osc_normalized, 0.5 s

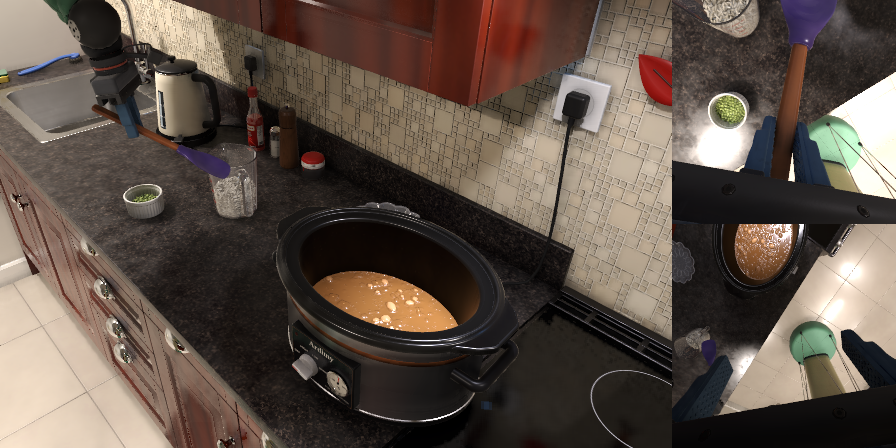R 795 159 1594, 0 0 -100, 0 -100 0, 110. L 479 539 1184, 15 -1 -99, -1 -100 1, 19. Camera 923 -483 1670, -3 82 -57, 100 4 1

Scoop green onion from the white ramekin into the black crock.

[0.003, -0.008, -0.001, 0.000, 0.000, 0.000, -1.00, -0.719, 0.218, -0.024, -0.018, 0.274, 0.193, 1.00]
